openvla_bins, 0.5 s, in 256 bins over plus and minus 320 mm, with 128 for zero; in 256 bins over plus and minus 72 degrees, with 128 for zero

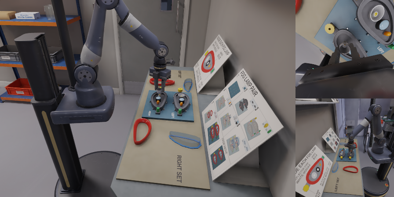R 66 -54 1121, 1 86 52, 79 31 -53, 33. Base. Camera 625, -1 -85 -52

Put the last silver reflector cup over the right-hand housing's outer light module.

128 130 129 128 128 128 57 128 128 128
